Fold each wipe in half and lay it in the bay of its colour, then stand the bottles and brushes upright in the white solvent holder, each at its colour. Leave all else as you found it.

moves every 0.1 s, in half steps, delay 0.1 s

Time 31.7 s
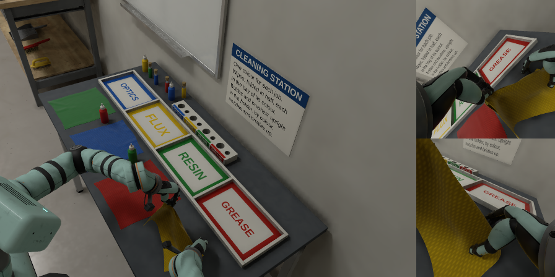C543 R504761389469588535575500566063t513504605i518587605m504572606e519702289 L485727410500600500416500445000t516458601i519455606m506460602e407709436

Rt500504500m500495500
Rt500504500m500495500
Rm500495500
Rt500503500m500495500
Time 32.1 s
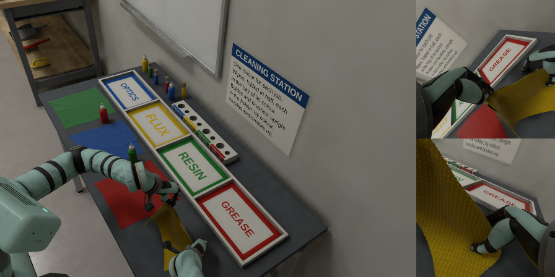C543 R504761389469588535575500566055t513509605i518587605m504566606e519702289 L485727410500600500416500445000t516458601i519455606m506460602e407709436

Rt500503500m500494500
Rt500503500m500494500
Rt500503500m500494500
Rt500503500m500494500
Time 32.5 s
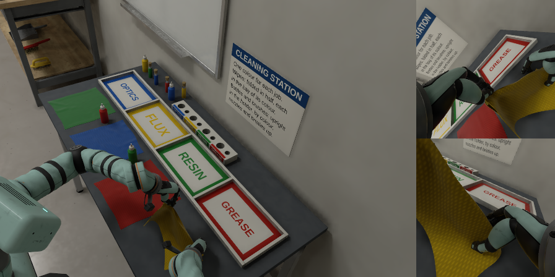C543 R504761389469588535575500566048t513512605i518587605m504559606e519702289 L485727410500600500416500445000t516458601i519455606m506460602e407709436

Rt500503500m500494500
Rt500503500m500494500
Rt500503500m500494500
Rt500504500m500494500
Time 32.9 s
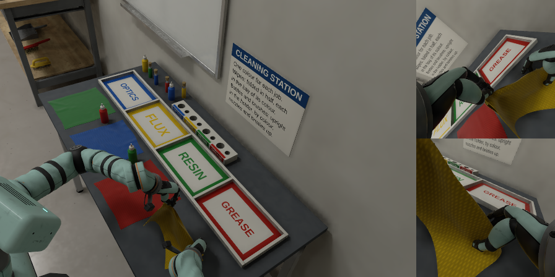C543 R504761389469588535575500566041t513515605i518587605m504551606e519702289 L485727410500600500416500445000t516458601i519455606m506460602e407709436

Rm500494500
Rt500504500m500494500
Rt500504500m500494499
Rt500504500m500494499
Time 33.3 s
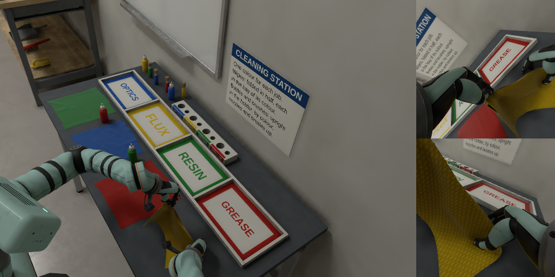C543 R504761389469588535575500566034t513519605i518587605m504544606e519702289 L485727410500600500416500445000t516458601i519455606m506460602e407709436

Rt500505500m500495500
Rt500505500
Rt500504500
Rt500505500
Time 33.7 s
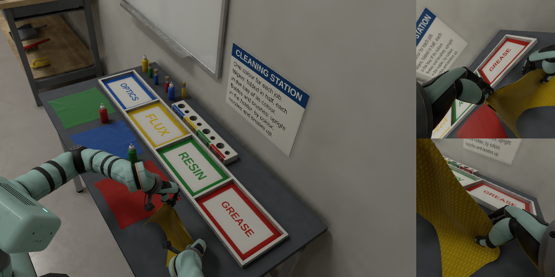C543 R504761389469588535575500566026t513524605i518587605m504539606e519702289 L485727410500600500416500445000t516458601i519455606m506460602e407709436

Rt500505500m500499499
Rt500505499
Rt500506499
hold
hold
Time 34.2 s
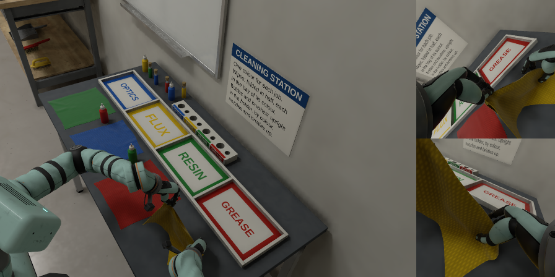C543 R504761389469588535575500566021t513529605i518587605m504539606e519702289 L485727410500600500416500445000t516458601i519455606m506460602e407709436

Rt499504500
Rt499504500
Rt499505499
Rt500507499
hold
Rt500504499i500499500
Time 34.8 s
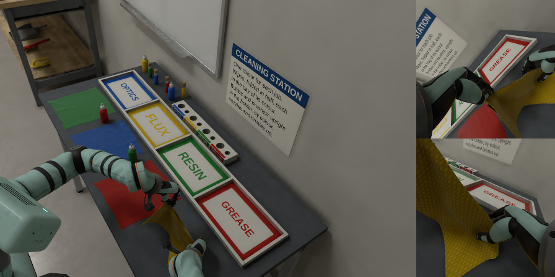C543 R504761389469588535575500566020t513531605i518587605m504541606e519702289 L485727410500600500416500445000t516458601i519455606m506460602e407709436

Rt500508497i500495502m500494498
Rt500513495i500492502m500493497
Rt501516494i500491502m501492496
hold
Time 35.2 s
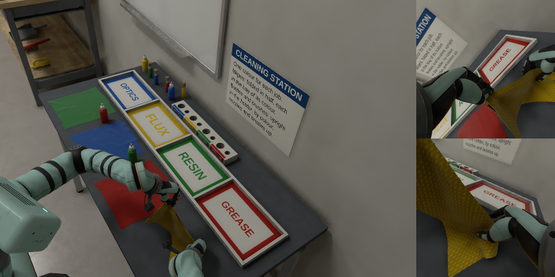C543 R504761389469588535575500566011t515537604i517581607m502540607e519702289 L485727410500600500416500445000t516458601i519455606m506460602e407709436

Rt499510496
hold
Ri500499500
hold
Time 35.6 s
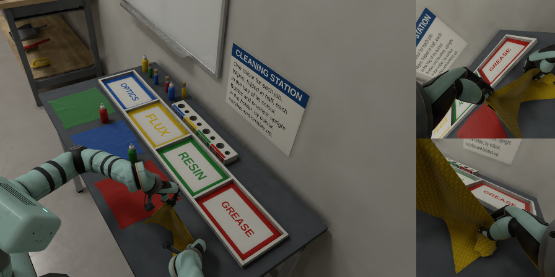C543 R504761389469588535575500566002t518543602i517576607m504539606e519702289 L485727410500600500416500445000t516458601i519455606m506460602e407709436

hold
hold
hold
hold
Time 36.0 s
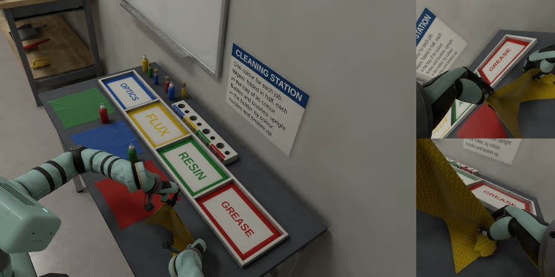C543 R504761389469588535575500566001t518543602i517575607m504539606e519702289 L485727410500600500416500445000t516458601i519455606m506460602e407709436

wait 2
R499490494
R500484490498502498500
R502478487495502497500
R502472487495502495500
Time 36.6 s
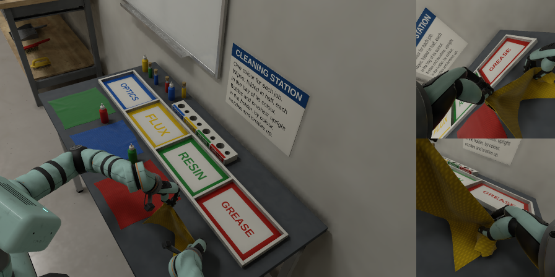C543 R504760388470589535576500565001t518544602i517576607m504539606e520701288 L485727410500600500416500445000t516458601i519455606m506460602e407709436

R503466485493504493500
R505460483493504493500
R505460483493502493500
R507460484491500494500
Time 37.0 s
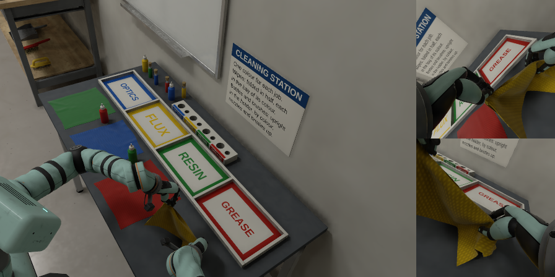C543 R505753385475592531577500563000t518544602i517576607m504538606e521694287 L485727410500600500416500445000t516458601i519455606m506460602e407709436

R509460484490500492500
R509460484490500492500
R509460486490500492500
R507458486490500492500
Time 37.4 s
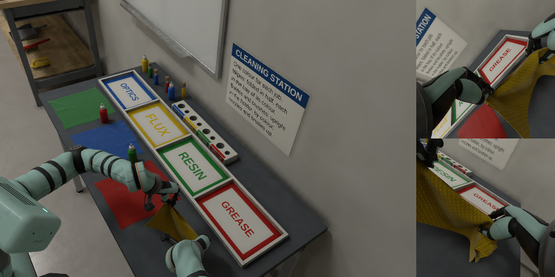C543 R508745381480595525577500563000t518544601i517576607m504538606e521685286 L485727410500600500416500445000t516458601i519455606m506460602e407709436

R506458489491500494500
R502458491491500494500
R500458492493500493500
R498462492495500495500
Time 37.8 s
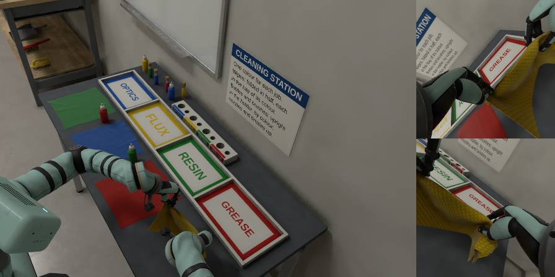C543 R509737379485597518577500563000t518544601i517576607m504538606e520677286 L485727410500600500416500445000t516458600i519455606m506460602e407709436

R499466494495500497500
R499472494495500497500
R497478496
R498484498498500498500
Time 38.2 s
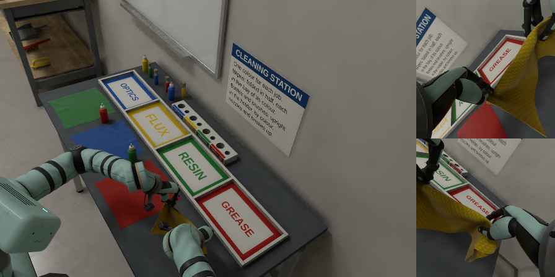C543 R509730377488598514577500563000t518544601i517576607m504538606e519671286 L485727410500600500416500445000t516458600i519455606m506460602e407709436

R498490498
hold
hold
R500496498
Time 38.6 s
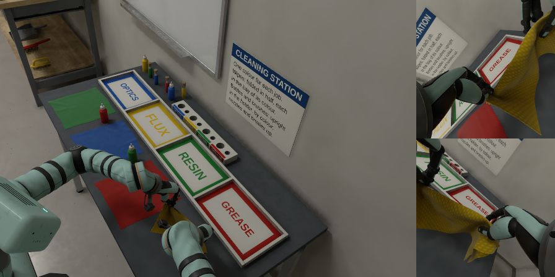C543 R509728377489598513577500563000t518544601i517576607m504538606e518670286 L485727410500600500416500445000t516458600i519455606m506460602e407709436

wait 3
Ri500503499
Ri501496500
Ri502492501
Ri502492501
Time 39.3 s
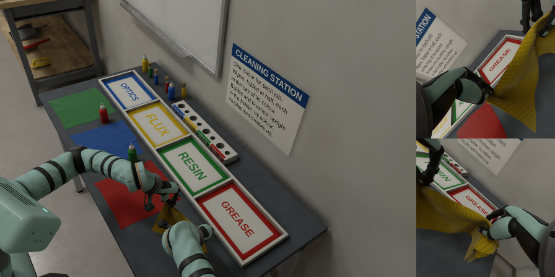C543 R509728377489598513577500563000t518544601i518576607m504538606e518670286 L485727410500600500416500445000t516458600i519455606m506460602e407709436

Ri501492500
Ri500492500
Ri500492500
Ri500492499
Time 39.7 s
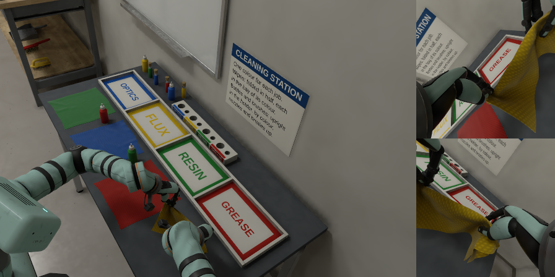C543 R509728377489598513577500563000t518544602i519565608m504538606e518670286 L485727410500600500416500445000t516458600i519455606m506460602e407709436

Ri499492499
Ri499493499
Ri499493499
Ri499493499
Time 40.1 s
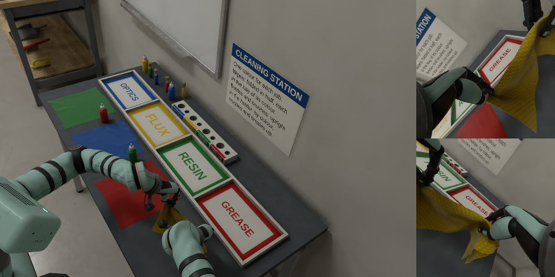C543 R509728377489598513577500563000t518544602i519559607m504538605e518670286 L485727410500600500416500445000t516458600i519455606m506460602e407709436

Ri499493498
Ri499493498
Ri499493498
Ri500493498
hold
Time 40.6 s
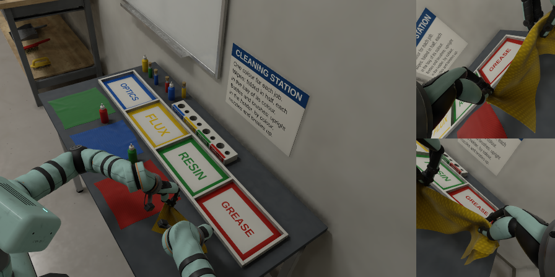C543 R509728377489598513577500563000t518543602i519556607m504537605e518670286 L485727410500600500416500445000t516458600i519455606m506460602e407709436

hold
Ri499494499
hold
hold
hold
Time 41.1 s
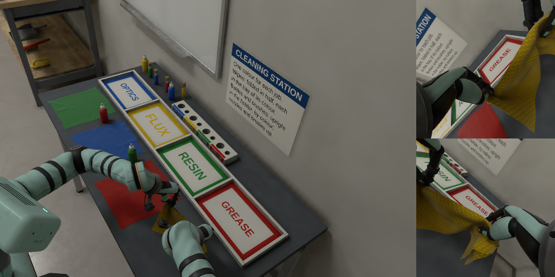C543 R509728377489598513577500563000t518543602i519556607m504537605e518670286 L485727410500600500416500445000t516458600i519455606m506460602e407709436

Ri499493498
hold
Rm500504500
hold
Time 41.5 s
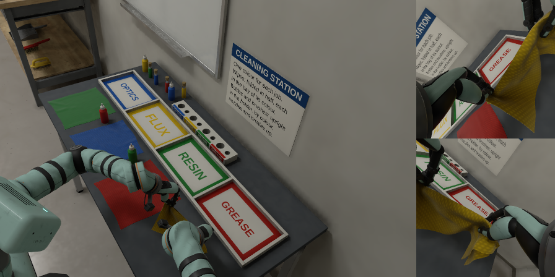C543 R509728377489598513577500563000t518543602i519556607m504537605e518670286 L485727410500600500416500445000t516458600i519455606m506460602e407709436

hold
Ri499494499m500504500
hold
hold
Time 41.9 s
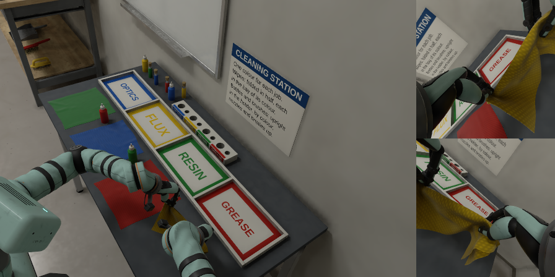C543 R509728377489598513577500563000t518544602i519557607m504540604e518670286 L485727410500600500416500445000t516458600i519455606m506460602e407709436

Rm500504500
hold
hold
Rm500504500
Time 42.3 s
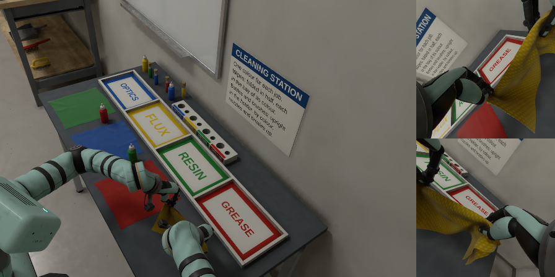C543 R509728377489598513577500563000t517545601i518557607m504543603e518670286 L485727410500600500416500445000t516458600i519455606m506460602e407709436

hold
Rm500504500
Rm500504500
Rt497503498m500504500
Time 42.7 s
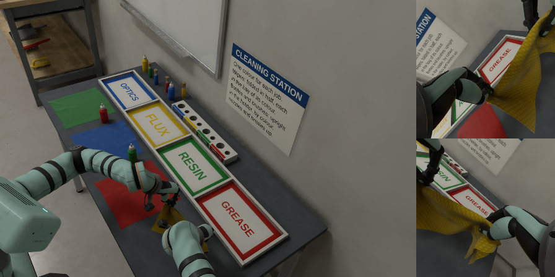C543 R509728377489598513577500563000t517545601i518557607m504546603e518670286 L485727410500600500416500445000t516458600i519455606m506460602e407709436

Ri500493498m500505501
Rm500505501
Rm500505501
Ri499494499m500505501
